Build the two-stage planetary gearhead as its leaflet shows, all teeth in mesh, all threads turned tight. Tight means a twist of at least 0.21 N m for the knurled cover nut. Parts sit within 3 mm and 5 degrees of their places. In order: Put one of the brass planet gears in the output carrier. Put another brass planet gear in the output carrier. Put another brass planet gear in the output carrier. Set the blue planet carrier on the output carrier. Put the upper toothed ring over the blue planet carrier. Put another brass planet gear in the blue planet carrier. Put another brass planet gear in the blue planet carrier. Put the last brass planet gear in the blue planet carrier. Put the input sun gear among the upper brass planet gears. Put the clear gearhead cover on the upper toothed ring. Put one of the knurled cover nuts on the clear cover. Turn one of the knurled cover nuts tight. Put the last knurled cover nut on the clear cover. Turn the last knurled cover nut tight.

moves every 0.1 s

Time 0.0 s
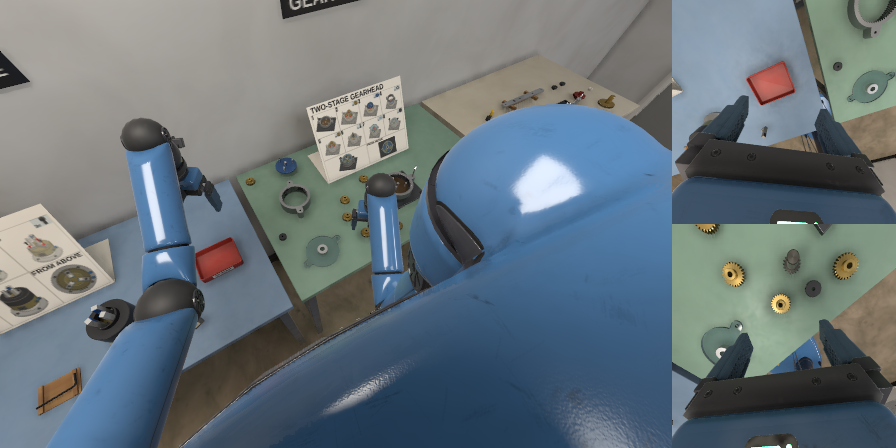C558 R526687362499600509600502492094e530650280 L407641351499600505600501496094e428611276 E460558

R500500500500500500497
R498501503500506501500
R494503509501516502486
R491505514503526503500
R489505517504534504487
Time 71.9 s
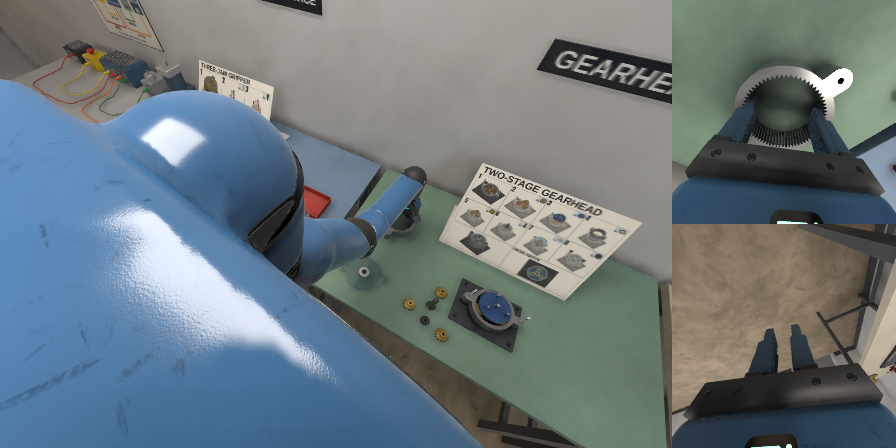C557 R658690145533593487568486572022e565646183 L557706386500600500400500501073e509631324 E552557

hold
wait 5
L499495500
L500490499
L503479497502503498500
L508468493504507497500
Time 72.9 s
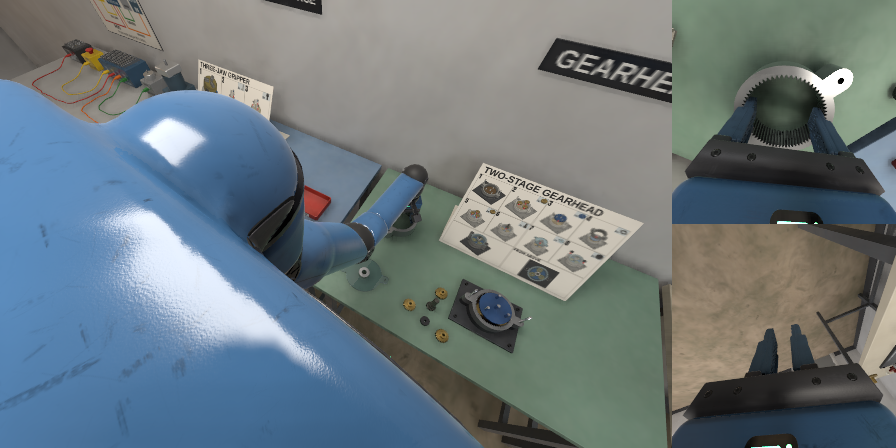C557 R658690145533593486568486572022e565646182 L557701384502600502400502504073e507632321 E552557

L511465486507509495500
L515466482510510493500
L517470478511511492500
L519473478511511491500
L519476477510512492500
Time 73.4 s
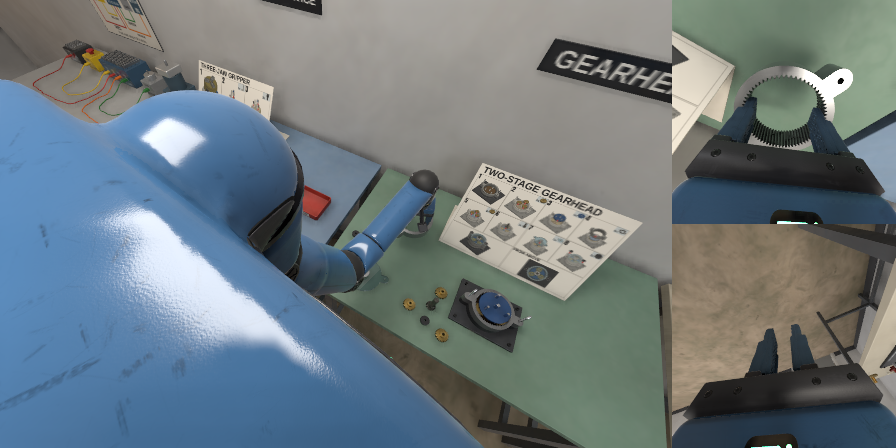C557 R658690145533593486568486572022e565646183 L566687374517597518404512526073e501641308 E552557

L520477476509513493500
L521479473507513494500
L522480470506514496500
L521482468504515499500
L521483467502515501500
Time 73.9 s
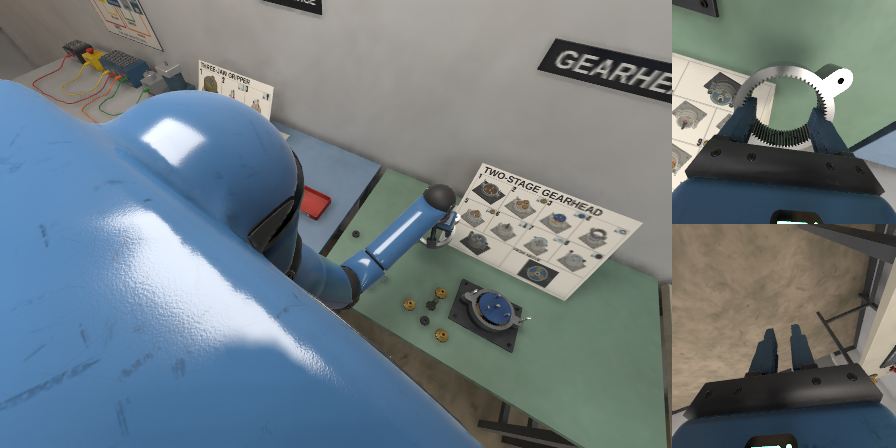C557 R658690145533593486568486572022e565646183 L578678358529593522416514552073e499644299 E552557

L521484467502515501500
L522485467503515501500
L522486467503515501500
L521487466502515501500
L521488466502515500500
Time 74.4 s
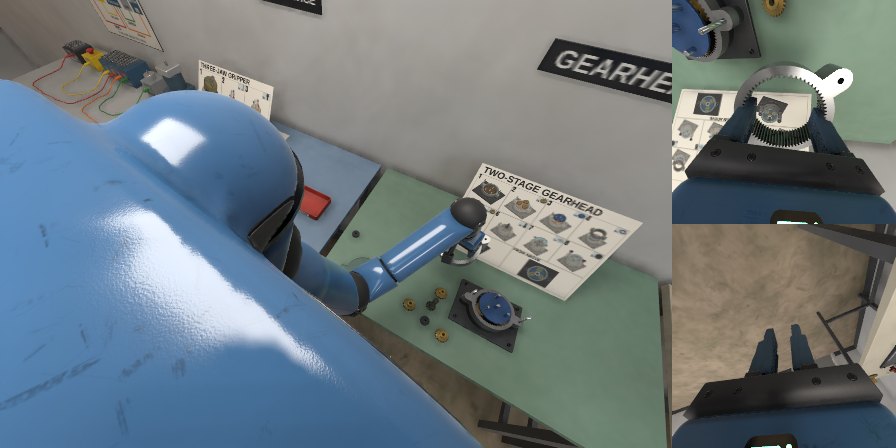C557 R658690145533593486568486572022e565646183 L589673342531593517432509573073e504644295 E552557

L521490465502515500500
L521491465502515502500
L521491466501514503500
L520492467500514506500
L517495467499513509500
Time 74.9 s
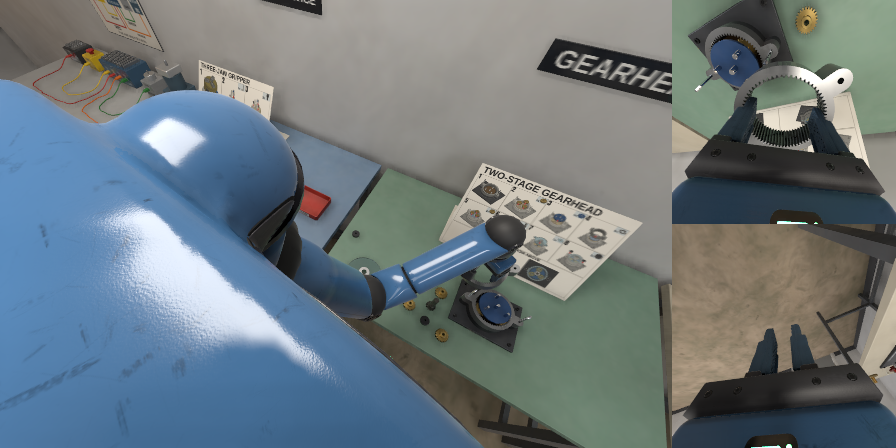C557 R658690145533593486568486572022e565646183 L602670322528596509457503590073e513641292 E552557

L516496468498512511500
L515497469497512512500
L515498470497512513500
L514501471497511513500
L512502476498509510500
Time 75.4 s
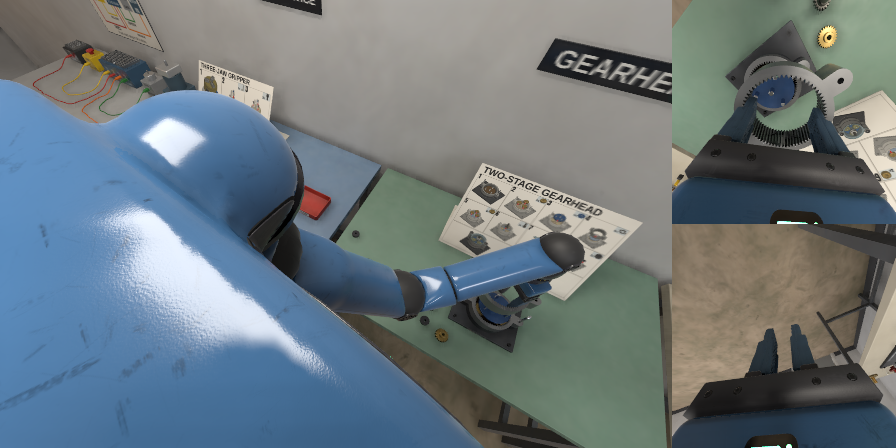C557 R658690145533593486568486572022e565646183 L611673305504600501478500598073e530630290 E552557

L509503482499507506500
L505503489500504503500
L502501494500502500500
hold
L499496499500501500500
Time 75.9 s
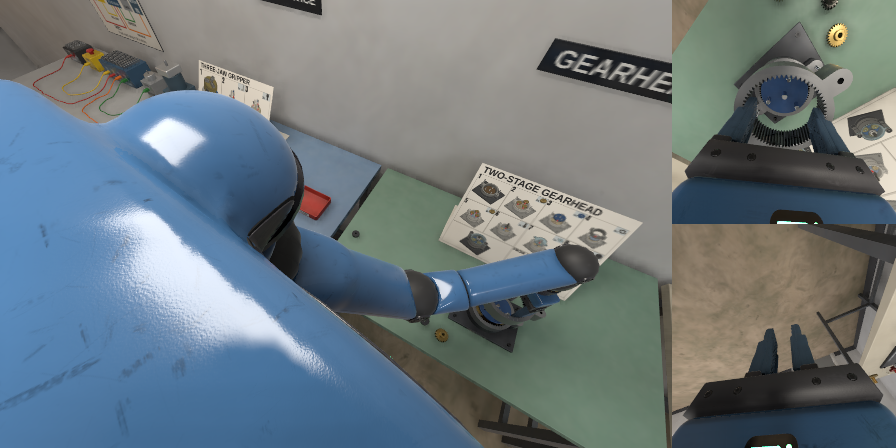C557 R658690145533593487568486572022e565646183 L613676301500600500484500599073e535626289 E552557

hold
L499495500
L499495500
hold
hold
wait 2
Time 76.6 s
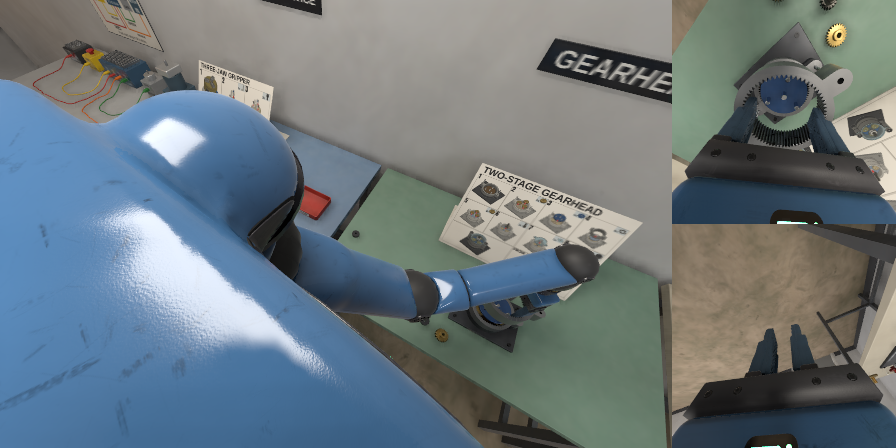C557 R658690145533593487568486572022e565646183 L613676301500600500484500599073e535626289 E552557

hold
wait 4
L499497500
L500500500
L500501500499499499500
L500501500
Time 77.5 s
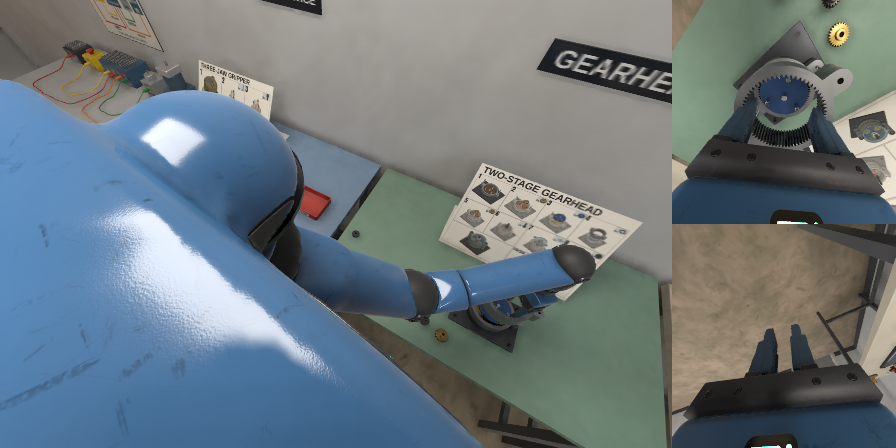C557 R658690145533593487568486572022e565646183 L613677302500600499483501599073e534626289 E552557

L500501500500500500500
L499501500
L498501499
L498501499
L498501500
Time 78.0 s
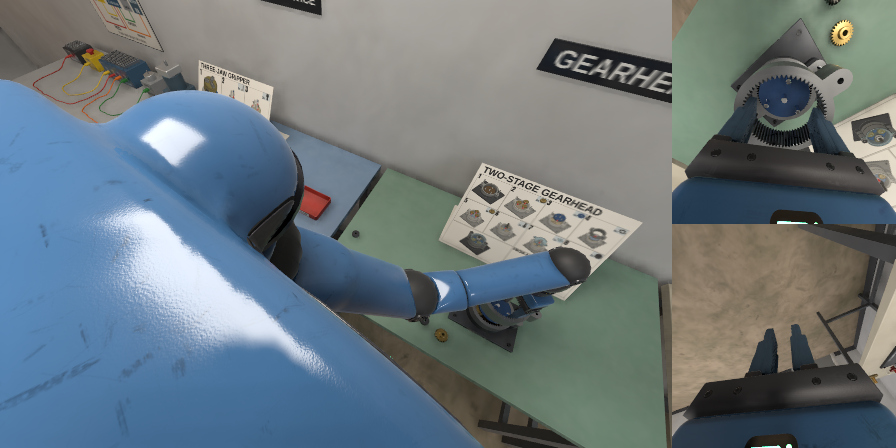C557 R658690145533593487568486572022e565646183 L614680302500600499484501599073e534626289 E552557

L498502500
L498501500
L498501499
L498502499
L498502500
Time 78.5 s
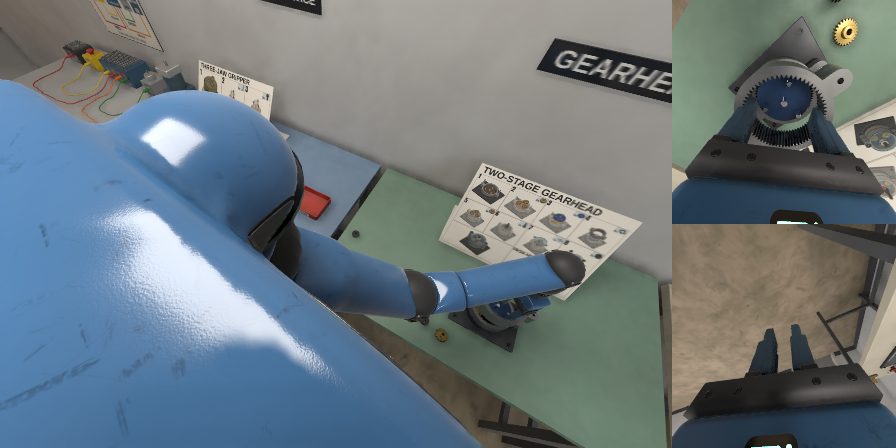C557 R658690145533593487568486572022e565646183 L614684302500600499484501599073e534627289 E552557

L498501500
L498501500
L498501499
L498501499
L498501500
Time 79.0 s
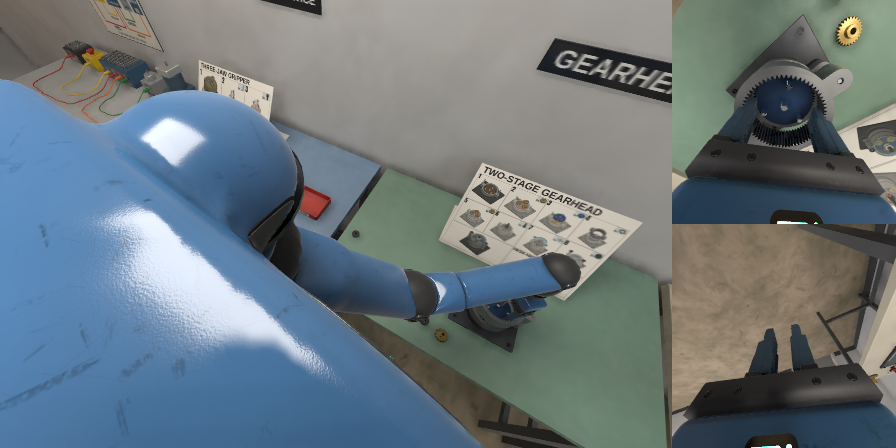C557 R658690145533593487568486572022e565646183 L614687302500600499484501599073e534627289 E552557

L498501500
L498501500
L498501500
L498501500
L498501500
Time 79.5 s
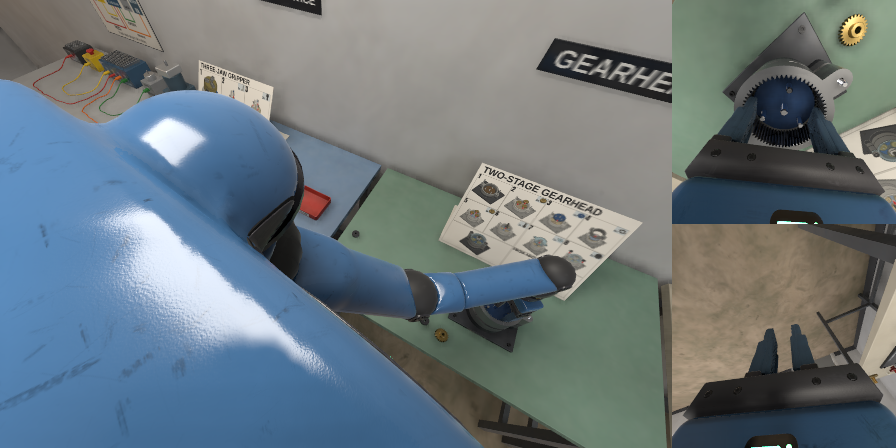C557 R658690145533593487568486572022e565646183 L614690302500600499484501599073e534626289 E552557

L498501500
L498501500
L498501499
L498501499
hold
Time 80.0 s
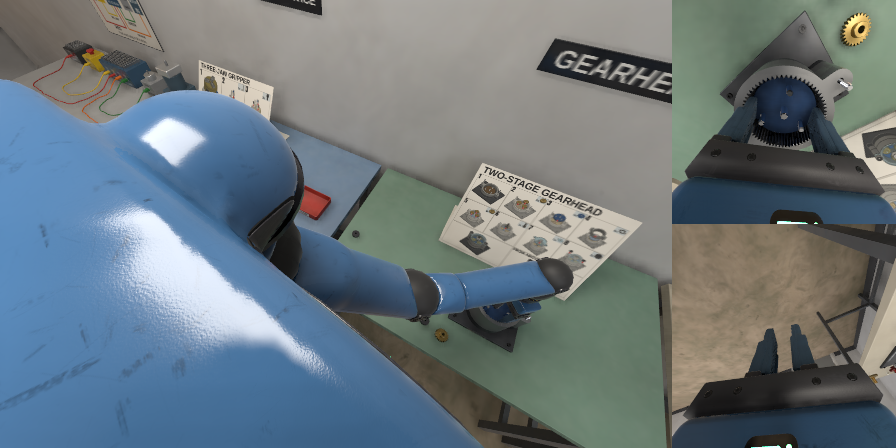C557 R658690145533593487568486572022e565646183 L614692302500600500484500599073e535626289 E552557

hold
L498499500
hold
L498499500500500500492
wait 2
L498499500500500500504
hold
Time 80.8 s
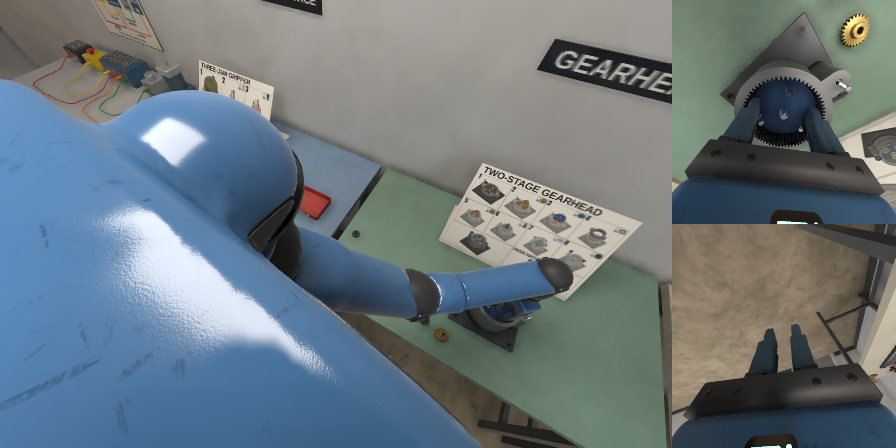C557 R658690145533593487568486572022e565646183 L614692302500600500484500599065e535626289 E552557

hold
hold
hold
hold
hold
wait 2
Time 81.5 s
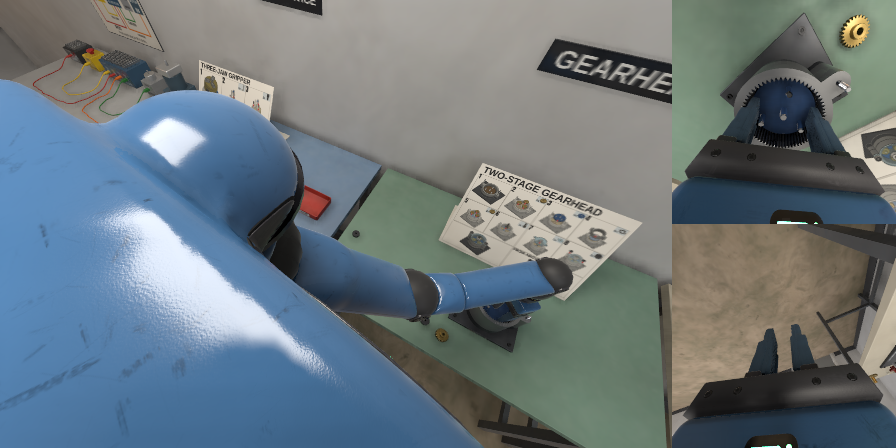C557 R658690145533593487568486572022e565646183 L614692302500600500484500599066e535626289 E552557

L500495500
L500489500
L500484500
L499481500500500499497
L494477501501499493500
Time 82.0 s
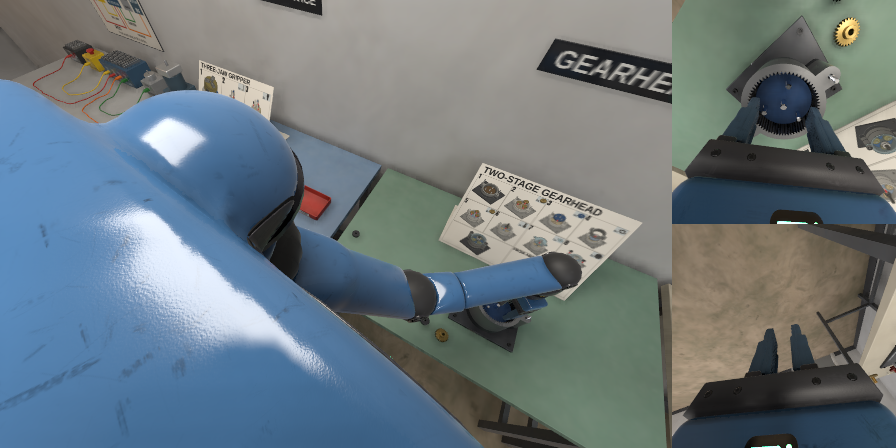C557 R658690145533593487568486572022e565646183 L614684302502600500483500599066e534627289 E552557

L487476503502498488500
L478481504503497483500
L471489505503496479500
L462497507503495482485
L453504508502494490500
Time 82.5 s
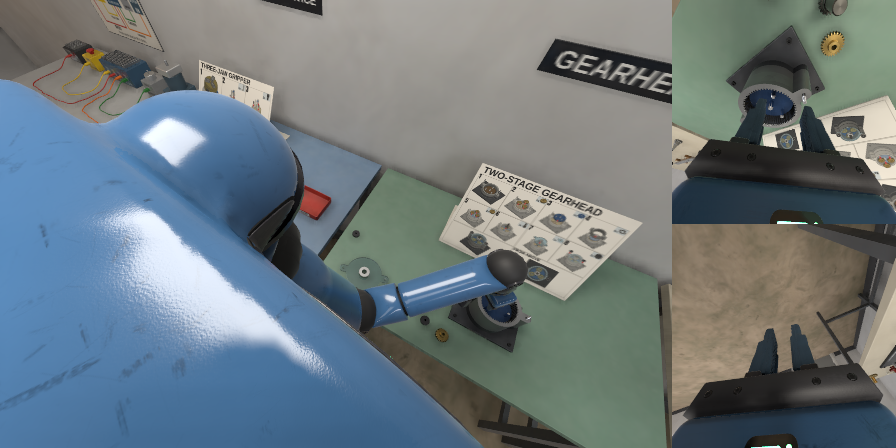C557 R658690145533593487568486572022e566646183 L598677305532594507477501597048e508644286 E552557

L448513507500494496492
L446519508499494500500
L447523507499494505500
L450526506497494510500
L454527505496494515500
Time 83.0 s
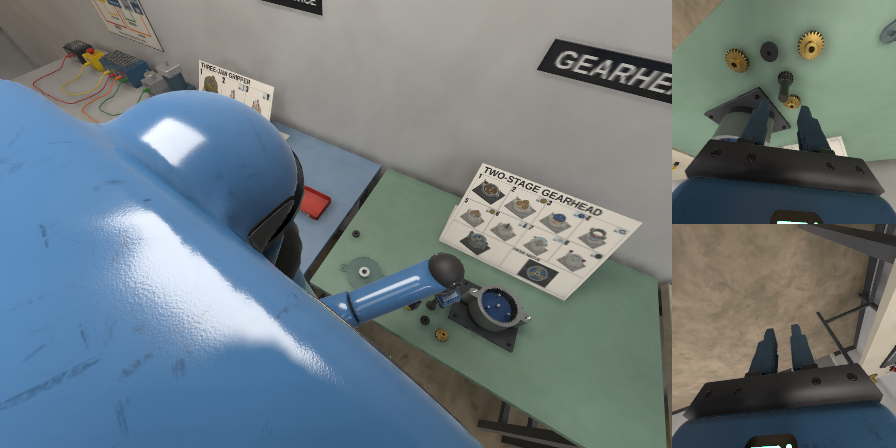C557 R658690145533593487568486572022e566646183 L570689308524597507466502594041e482650282 E552557

L460527503494495519500
L469524502494497518500
L480519501496498512500
L488514501498499507500
L493509501
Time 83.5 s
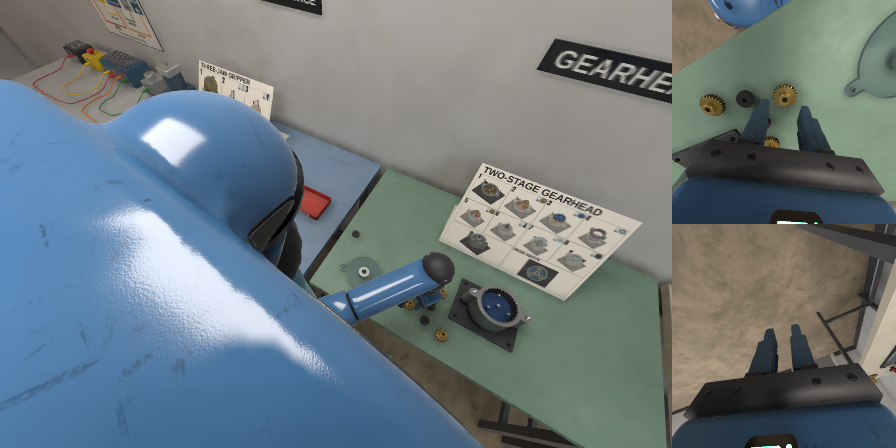C557 R658690145533593487568486572022e565646183 L557699309501600500461500592041e482650282 E552557

L497504500500499501500
L499502500
hold
hold
hold
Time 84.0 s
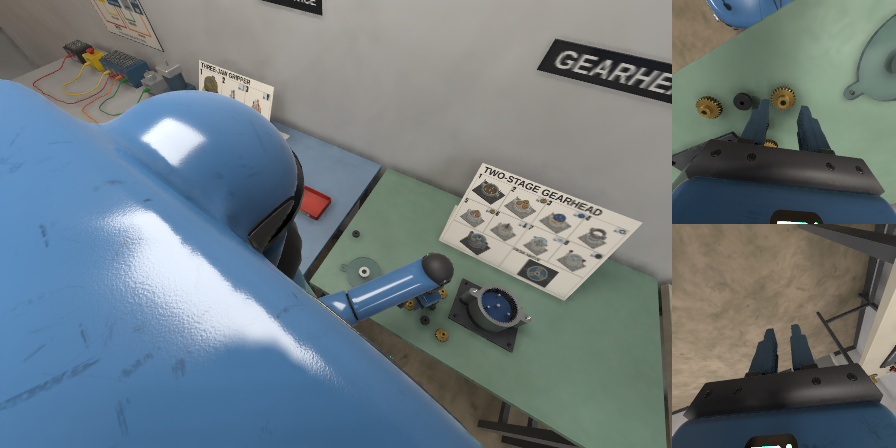C557 R658690145533593487568486572022e565646183 L557701309500600500460500592041e482650282 E552557

hold
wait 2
L501508499500502500486
L502515499500504500500
L501515499
L500511500500501500500
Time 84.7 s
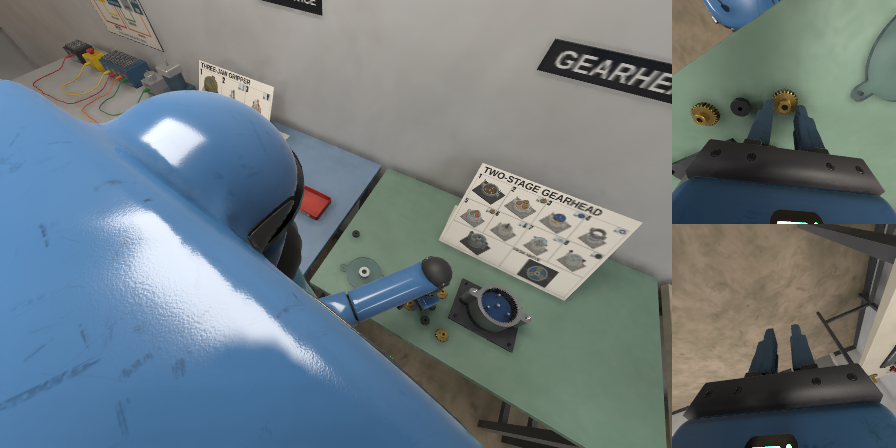C557 R658690145533593487568486572022e565646183 L557706309500600500464500593027e482650282 E552557

L500506500
hold
L500500500500500500482
hold
hold
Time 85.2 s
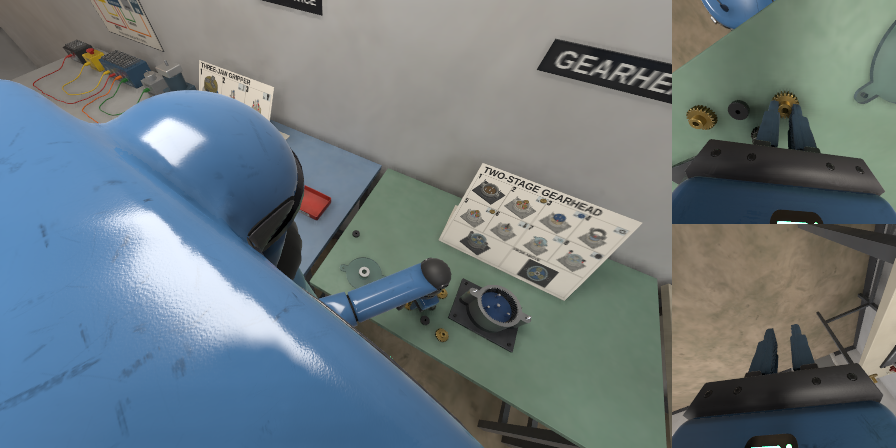C557 R658690145533593487568486572022e565646183 L557707309500600500464500593017e482650282 E552557

hold
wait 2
L500496500
L500490500
L502480500501501497500
L507469500502502493500
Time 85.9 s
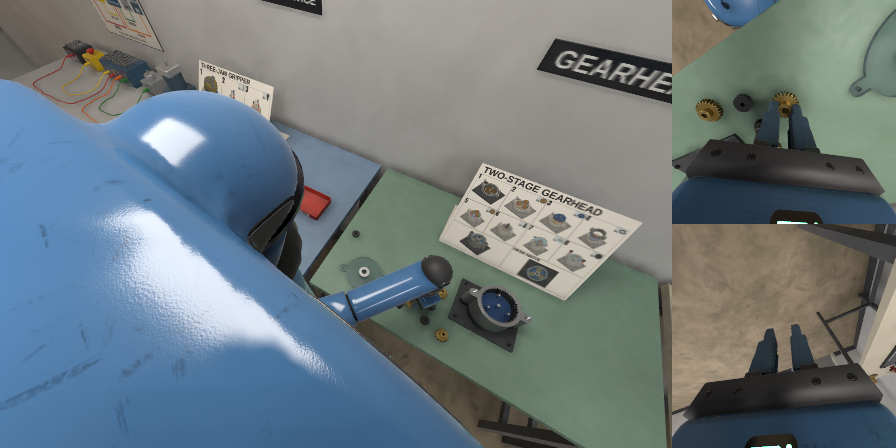C557 R658690145533593487568486572022e565646183 L558702309502600501464500593017e481650282 E552557

L513460499504502487500
L520456498506503482500
L530456497506504483500
L539460495505505486500
L549469493503506492500
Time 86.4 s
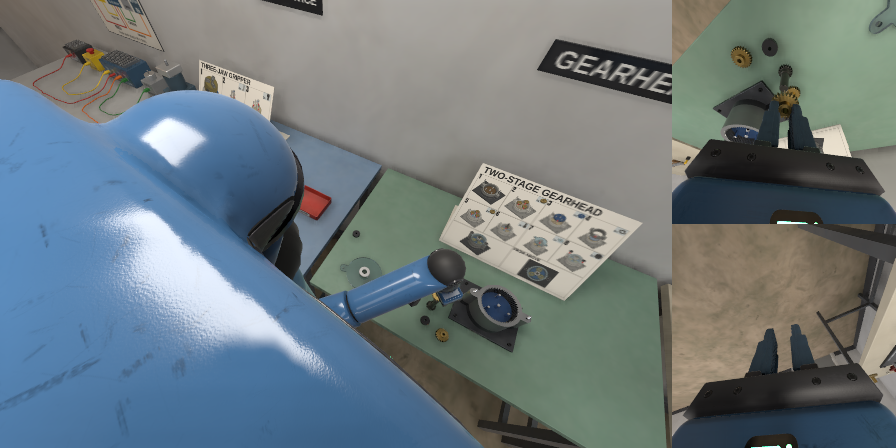C557 R658690145533593487568486572022e566646184 L572680308530595509471500596017e482650282 E552557

L555480491501507497500
L557490491499507502500
L553500491498506507500
L543507491497505514500
L533510492497504520500
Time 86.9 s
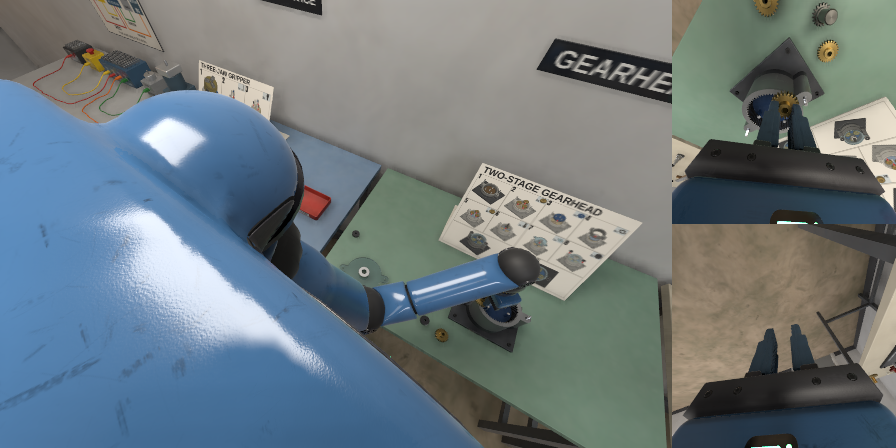C557 R658690145533593487568486572022e565646183 L601677302517598503483500599017e512642286 E552557

L522509494497503518500
L515508496498502512500
L508507498499501506500
L503504499499501503500
L500502500
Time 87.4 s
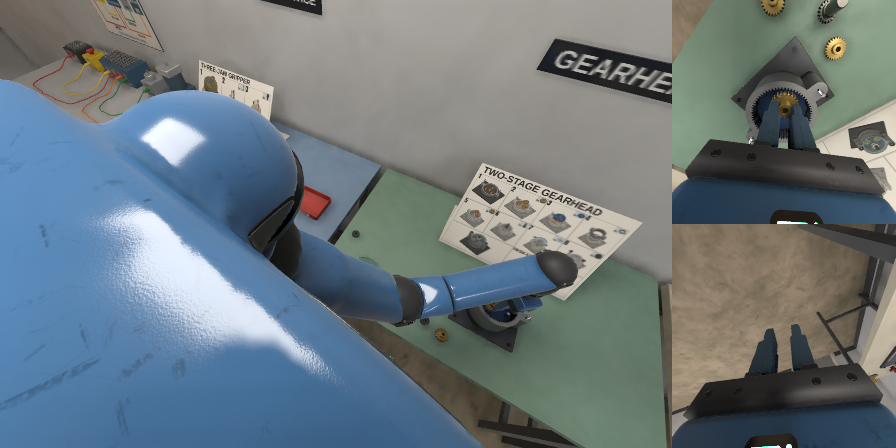C557 R658690145533593487568486572022e565646183 L607681301500600500486500599017e529631288 E552557

hold
hold
hold
hold
hold
hold
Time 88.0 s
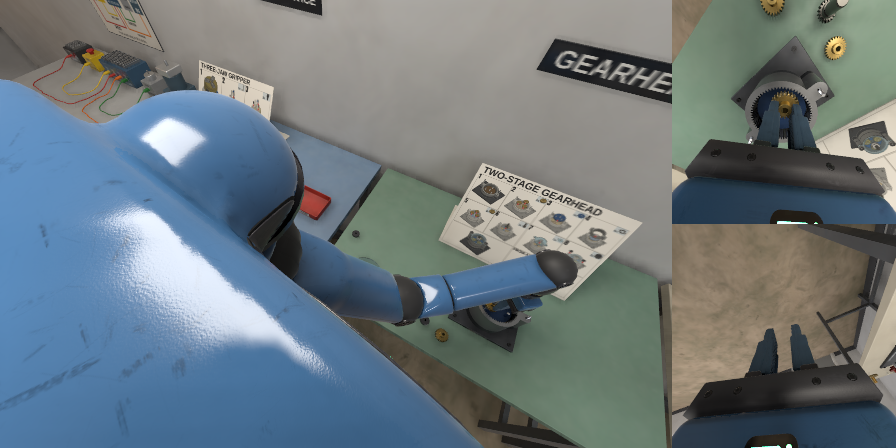C557 R658690145533593487568486572022e565646183 L608681301500600500486500599017e529631288 E552557

L500500500
L501502500
L502504500
L502505500
L501505500
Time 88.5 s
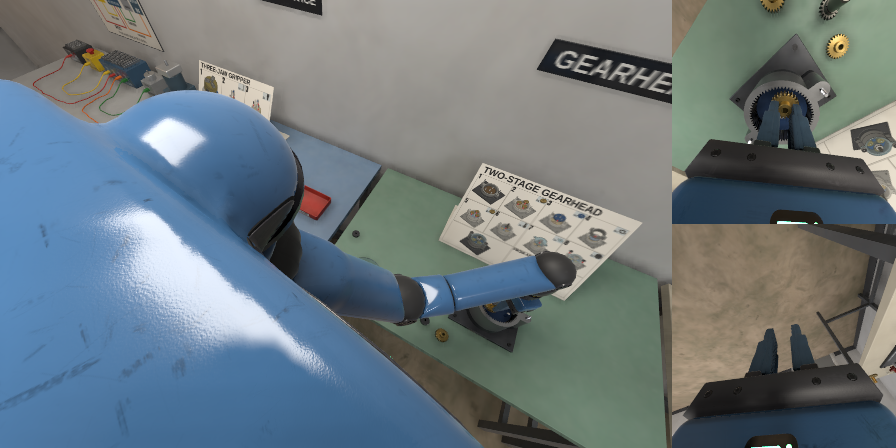C557 R658690145533593487568486572022e565646183 L608683301500600500486500599017e530631288 E552557

L501504500
L500504500
L499503500
L498501500
L497500500500499500500
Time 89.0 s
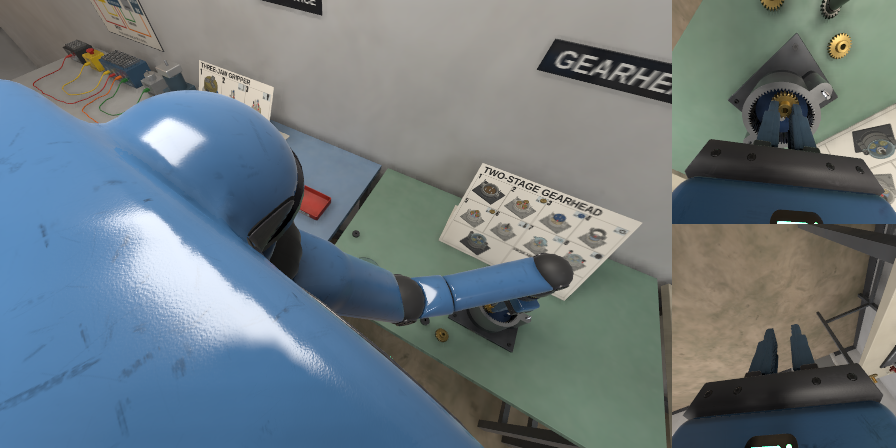C557 R658690145533593487568486572022e565646183 L608685301500600500486500599017e530631288 E552557

L497501500500497500500
L498500500500499500500
L500500499500504500500
L500501499
L500502500500500500500
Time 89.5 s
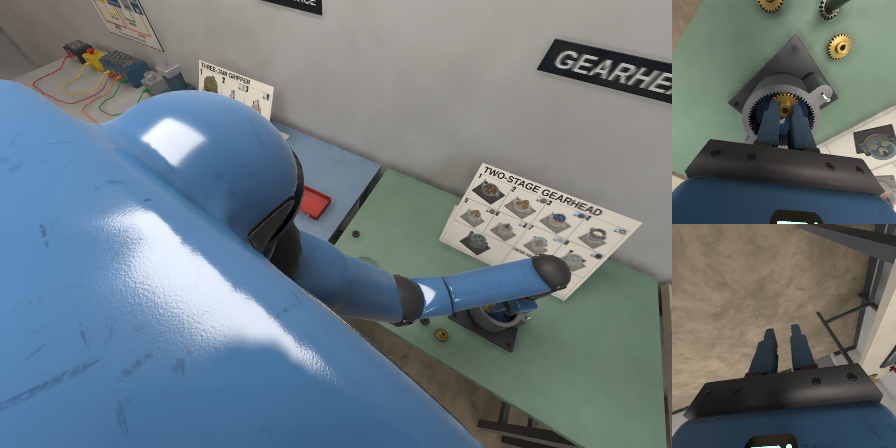C557 R658690145533593487568486572022e565646183 L608686301500600500487500599017e529631288 E552557

L500503500500498500500
L500504500
L500505500
L500505500
L499504500
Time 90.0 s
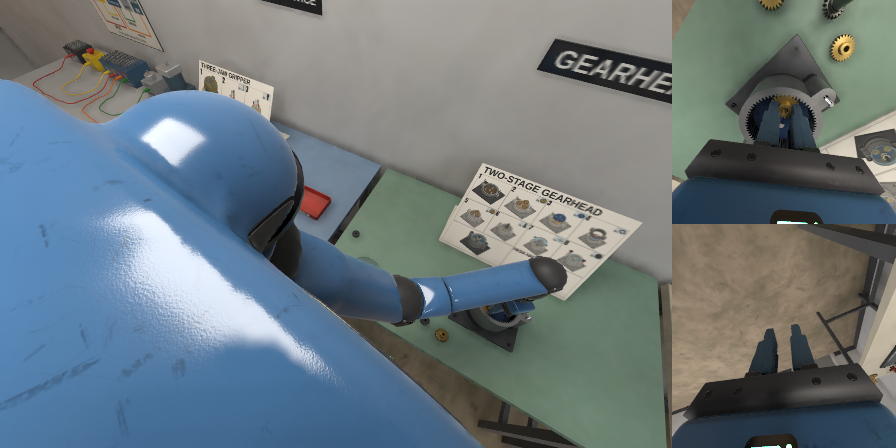C557 R658690145533593487568486572022e565646183 L608689301500600500486500599017e529631288 E552557

L499505500
L500504500
L500502500
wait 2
L499500500500500500510
L499500500500500500505
hold
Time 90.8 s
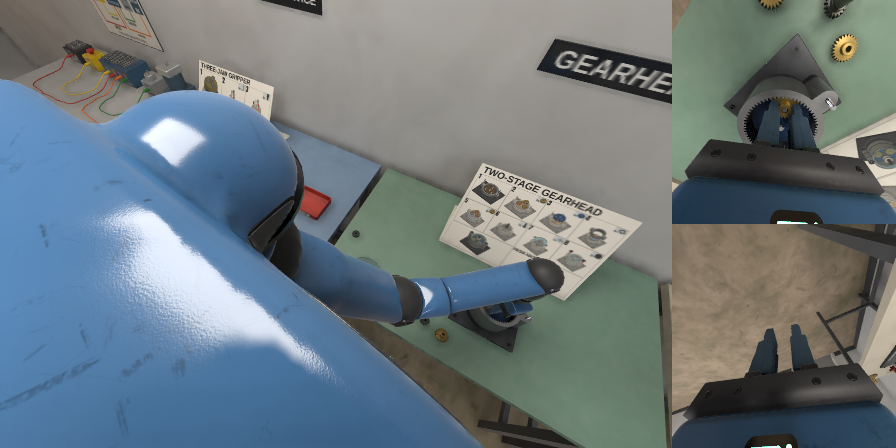C557 R658690145533593487568486572022e565646183 L608690301500600500486500599017e529632288 E552557

hold
hold
hold
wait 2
R491500512500499501500 L500492500
R482501526500498501500 L499484500500500499500
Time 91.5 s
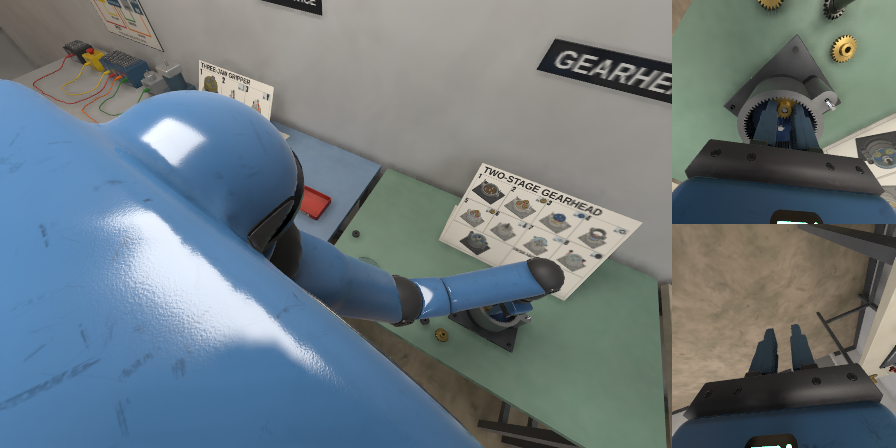C557 R656690147533594487568487573022e564647185 L608689301500600500486500599022e528632288 E552557

R474502538499496501500 L492478504501499495500
R469502547500495502503 L482476510503497491504
R466502552501494503500 L471479515504496486500
R467502554502493502505 L462485519504496482508
R468502555503492501500 L455491522504495483500
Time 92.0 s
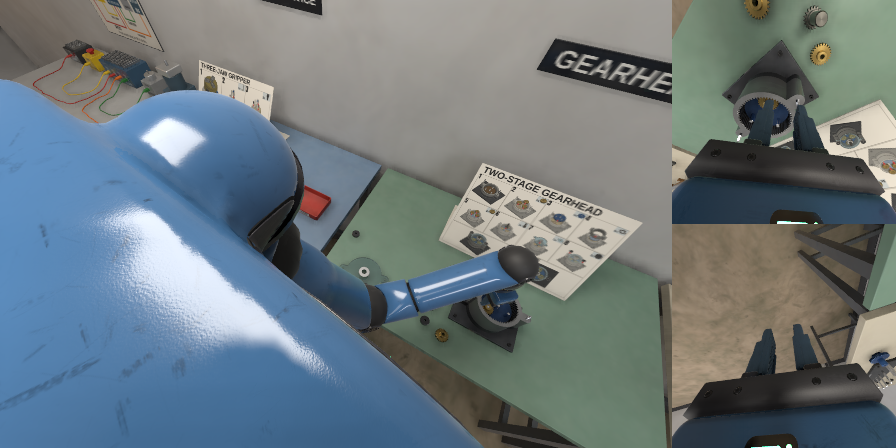C557 R641691173531595490560488579027e545650193 L596678307521598505481499598030e509643287 E552557

R469502555504491501503 L452495523504495487505
R471503555504490501500 L449499524503494493500
R472503555505490501500 L446503524502494499503
R473503556505490501500 L445506524501493502500
R473502557505490501505 L445507524501493503500
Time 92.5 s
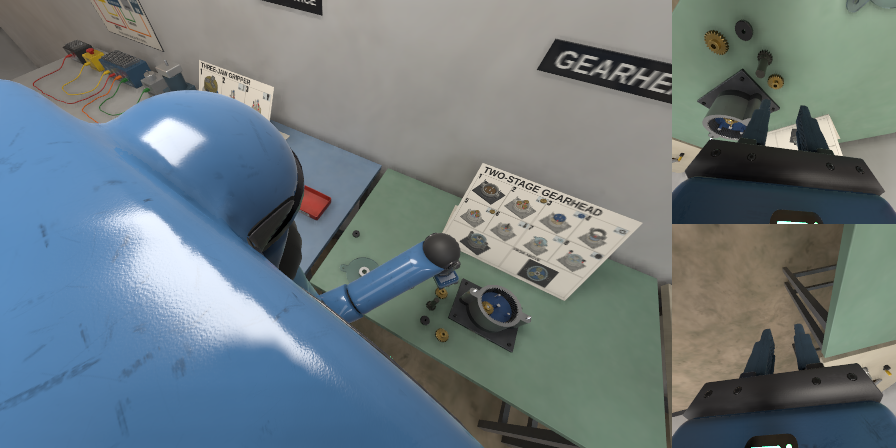C557 R625692203530595502546484587030e529650193 L568678320531594513470497595038e481650282 E552557

R473502557505490501500 L445509525502493503500
R473502557504490502500 L445510524502493504500
R473502558504490502500 L444512524502493505500
R474502558505489502503 L446513524503493506503
R475503557505489502500 L449514522503494506500
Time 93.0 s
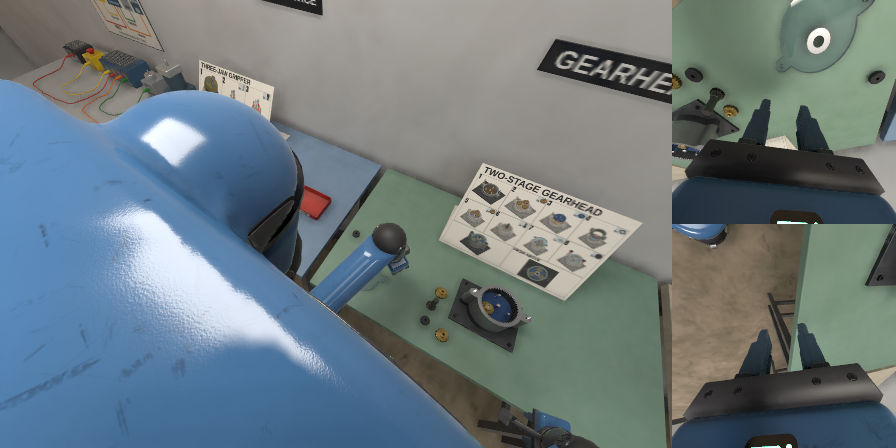C557 R610693234526596514529478593038e527649186 L539683333522596519459491591038e467650273 E552557

R475503558504489502500 L454514520502495504500
R475502559504489502500 L465513516502496502500
R476502559503490502500 L476510511
R476503559502490502500 L486508506501499500500
R477503559500490503500 L493505503
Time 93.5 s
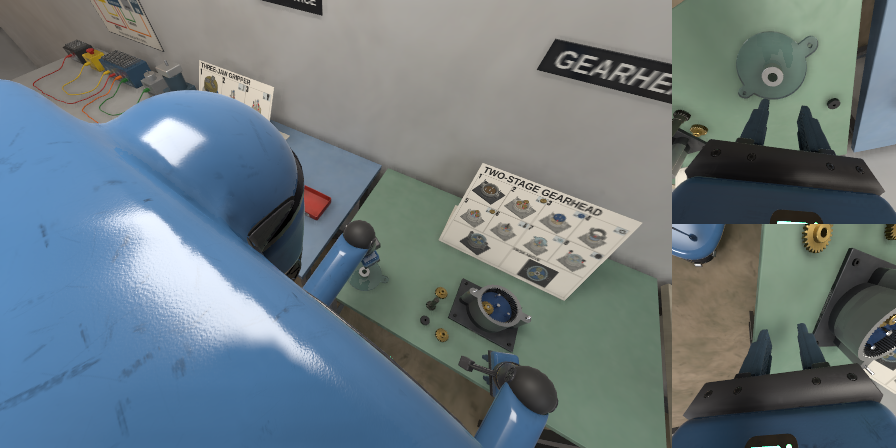C557 R596695266520595523511475596038e537650189 L522689340518596523454488588041e463648265 E552557

R478503558497490504500 L497503501501499500500
R478503557494490504500
R480504557492491505500
R481504556490492506500
R484505554489492506500
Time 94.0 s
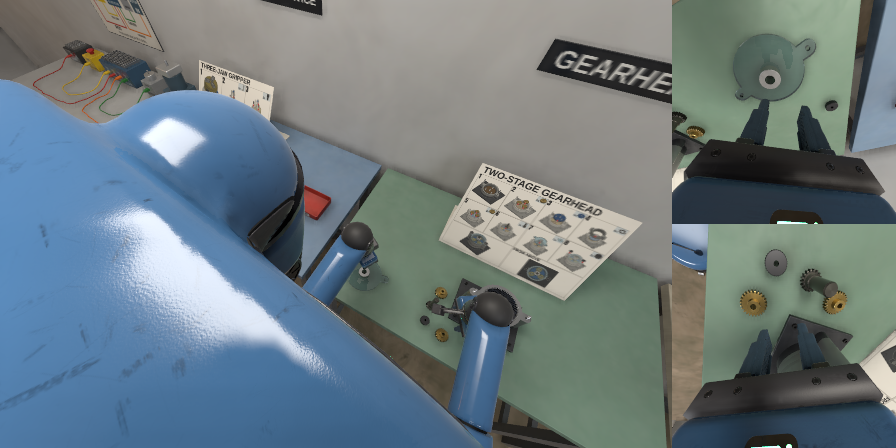C557 R585698297509599512496488599038e549647216 L521690340518595524453487587041e463648264 E552557

R487505551489492506500
R493504541492494505500
R498503529496496503500 L500499500
R501503517499497502500
R501502509
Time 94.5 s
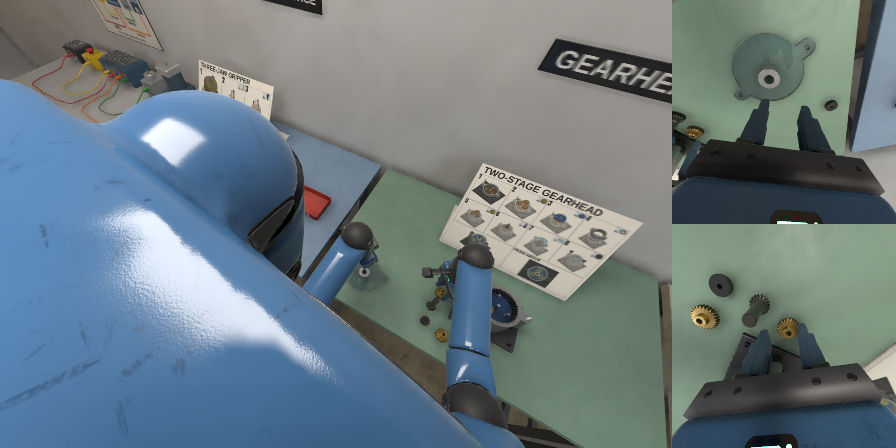C557 R581700315501600500487500599038e556636240 L521690340518595524453487587041e463648264 E552557

R501501503
hold
R500499501500500500500
hold
R500500500
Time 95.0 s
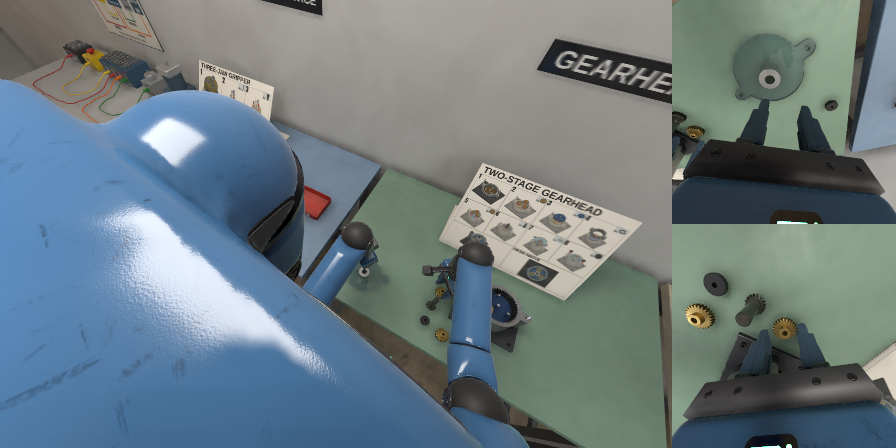C557 R581701317500600500486500599038e556635242 L521690341518595524453487587041e463648264 E552557

hold
hold
hold
R500508500500502500489
R499516500500504500500 L500500500
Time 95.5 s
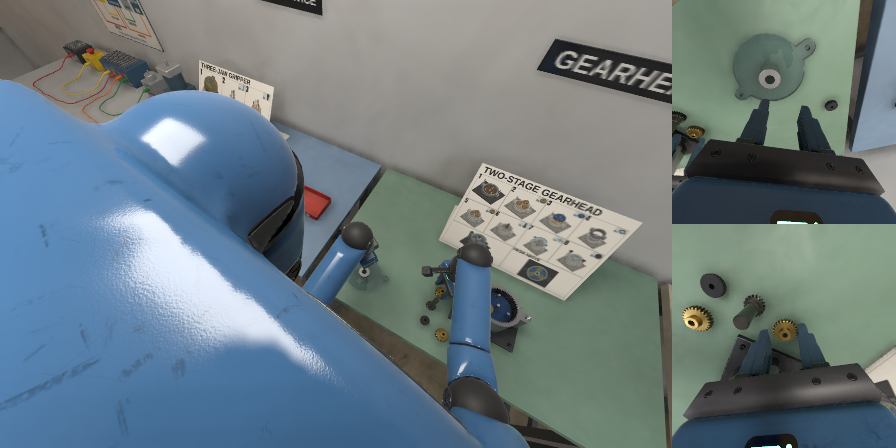C557 R581703317500600500488500599038e556635242 L521690341518595524453487587041e463648264 E552557

R499515500
R500510500
R500505500
hold
hold
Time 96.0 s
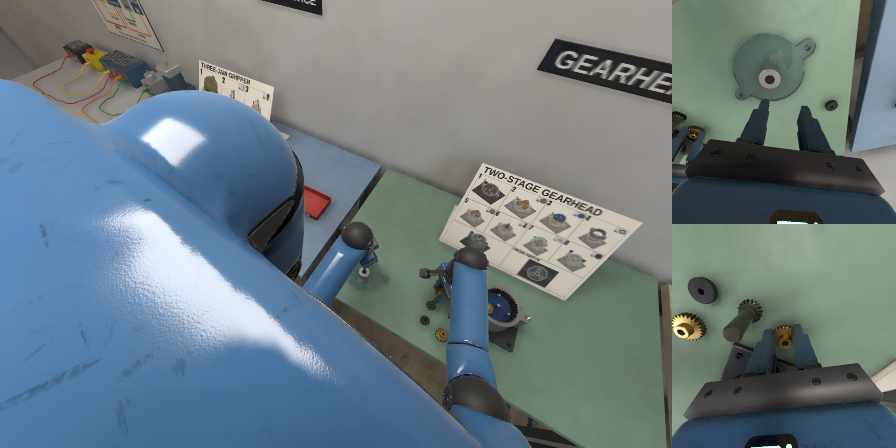C557 R581707317500600500489500599027e556634243 L521690341518595524453487587041e463648264 E552557

R500500500500500500482
hold
hold
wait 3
R500496500
R501491501
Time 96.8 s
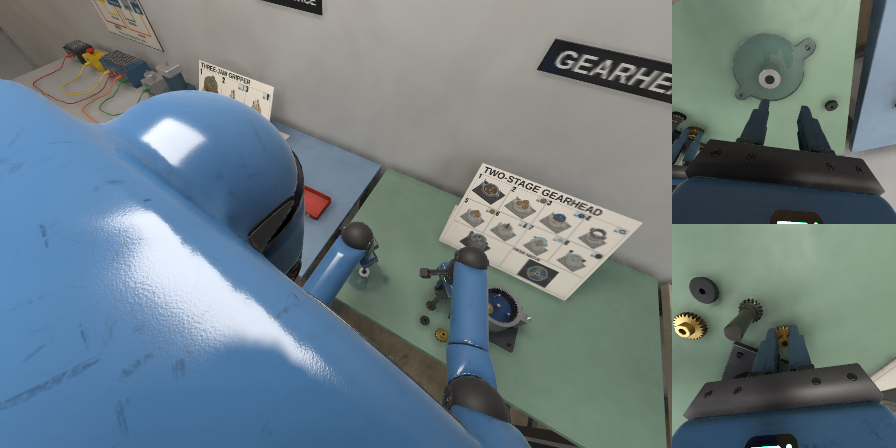C557 R581706317500600500489500599017e556635242 L521690340518595524453487587041e463648264 E552557

R505485507503496499500
R511480513507491497500
R518475514512486494500
R525472513515481492500
R529470508511478491500
